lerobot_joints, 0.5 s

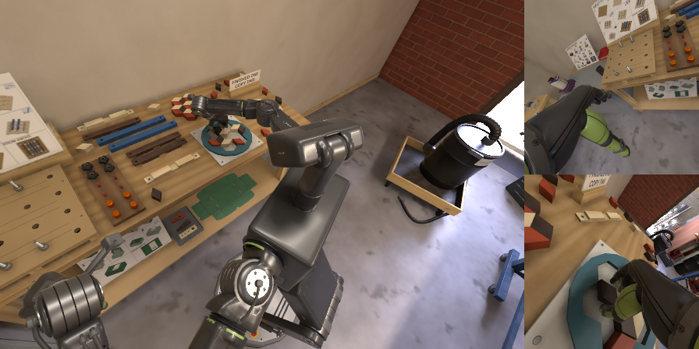R joints 84 31 -95 53 61 -104 127, 580 -382 42, -1 0 -100, -28 -96 0, 29, tips 15 16 124, 15 77 125, 6 44 73, -10 41 63, -22 40 58. L joints 117 98 -78 126 85 -96 40, 332 428 284, 1 0 -100, -97 -26 -1, 96, tips 15 12 123, 21 -106 124, 4 -106 125, -13 -107 122, -28 -104 102. Torso joints 422. Base. Camera 11 356 889, 22 -58 -79, -85 -51 14
{"right_j1.pos": 83.5, "right_j2.pos": 31.3, "right_j3.pos": -94.7, "right_j4.pos": 52.9, "right_j5.pos": 61.4, "right_j6.pos": -103.7, "right_j7.pos": 126.9, "right_grip.pos": 31, "right_thumb_x.pos": 14.7, "right_thumb_y.pos": 16.0, "right_thumb_z.pos": 124.3, "right_index_x.pos": 15.1, "right_index_y.pos": 77.4, "right_index_z.pos": 125.2, "right_middle_x.pos": 6.4, "right_middle_y.pos": 43.6, "right_middle_z.pos": 73.5, "right_ring_x.pos": -10.3, "right_ring_y.pos": 40.8, "right_ring_z.pos": 63.2, "right_little_x.pos": -22.1, "right_little_y.pos": 39.5, "right_little_z.pos": 58.1, "left_j1.pos": 117.2, "left_j2.pos": 98.2, "left_j3.pos": -77.7, "left_j4.pos": 126.4, "left_j5.pos": 84.8, "left_j6.pos": -95.9, "left_j7.pos": 39.6, "left_grip.pos": 100, "left_thumb_x.pos": 15.1, "left_thumb_y.pos": 12.0, "left_thumb_z.pos": 123.1, "left_index_x.pos": 21.1, "left_index_y.pos": -105.6, "left_index_z.pos": 124.2, "left_middle_x.pos": 4.0, "left_middle_y.pos": -106.2, "left_middle_z.pos": 125.3, "left_ring_x.pos": -12.6, "left_ring_y.pos": -106.9, "left_ring_z.pos": 121.5, "left_little_x.pos": -28.1, "left_little_y.pos": -104.4, "left_little_z.pos": 102.2, "t1.pos": 422.0, "forward.pos": 0.0, "left.pos": 0.0, "turn_left.pos": 0.0}

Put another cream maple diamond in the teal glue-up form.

{"right_j1.pos": 85.7, "right_j2.pos": 34.3, "right_j3.pos": -94.2, "right_j4.pos": 57.0, "right_j5.pos": 60.9, "right_j6.pos": -105.3, "right_j7.pos": 124.8, "right_grip.pos": 31, "right_thumb_x.pos": 14.9, "right_thumb_y.pos": 15.3, "right_thumb_z.pos": 124.3, "right_index_x.pos": 15.1, "right_index_y.pos": 77.3, "right_index_z.pos": 125.2, "right_middle_x.pos": 6.6, "right_middle_y.pos": 43.6, "right_middle_z.pos": 73.8, "right_ring_x.pos": -10.2, "right_ring_y.pos": 39.8, "right_ring_z.pos": 65.8, "right_little_x.pos": -21.1, "right_little_y.pos": 39.5, "right_little_z.pos": 59.1, "left_j1.pos": 117.2, "left_j2.pos": 98.2, "left_j3.pos": -77.7, "left_j4.pos": 126.4, "left_j5.pos": 84.9, "left_j6.pos": -96.0, "left_j7.pos": 39.6, "left_grip.pos": 100, "left_thumb_x.pos": 15.0, "left_thumb_y.pos": 12.0, "left_thumb_z.pos": 123.1, "left_index_x.pos": 21.1, "left_index_y.pos": -105.6, "left_index_z.pos": 124.2, "left_middle_x.pos": 4.0, "left_middle_y.pos": -106.2, "left_middle_z.pos": 125.3, "left_ring_x.pos": -12.6, "left_ring_y.pos": -106.9, "left_ring_z.pos": 121.5, "left_little_x.pos": -28.2, "left_little_y.pos": -104.4, "left_little_z.pos": 102.2, "t1.pos": 422.0, "forward.pos": 0.0, "left.pos": 0.0, "turn_left.pos": 0.0}
